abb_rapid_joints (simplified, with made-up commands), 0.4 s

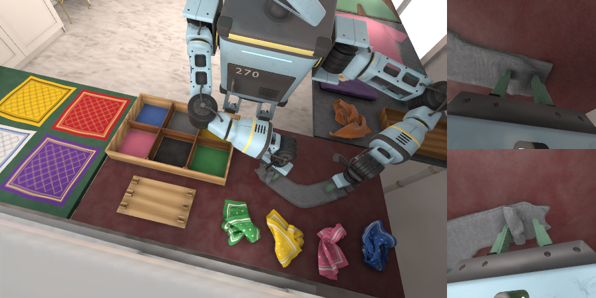R joints 93 -10 -97 77 73 -82 116, 386 139 19, -1 0 -100, -46 -89 0, 44. L joints 107 77 -113 114 -104 66 -111, 383 417 19, 0 2 -100, -48 88 2, 44. Torso joints 446. Base. Camera 785 -43 793, -51 -4 -86, -22 97 9
T_ROB_R: MoveAbsJ [93.1,-9.9,-96.9,77.2,73.0,-82.5,116.4], v10, fine, tool0;
T_ROB_R: g_MoveTo 44.0;
T_ROB_L: MoveAbsJ [106.8,76.6,-112.8,113.6,-103.7,66.0,-110.7], v10, fine, tool0;
T_ROB_L: g_MoveTo 43.7;
Set_torso [446.0];
Set_base [0.0,0.0,0.0];

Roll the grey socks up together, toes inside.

T_ROB_R: MoveAbsJ [93.0,-8.7,-97.1,79.1,72.6,-82.4,117.2], v20, fine, tool0;
T_ROB_R: g_MoveTo 55.4;
T_ROB_L: MoveAbsJ [106.7,77.6,-112.7,113.6,-103.5,65.8,-111.9], v20, fine, tool0;
T_ROB_L: g_MoveTo 54.7;
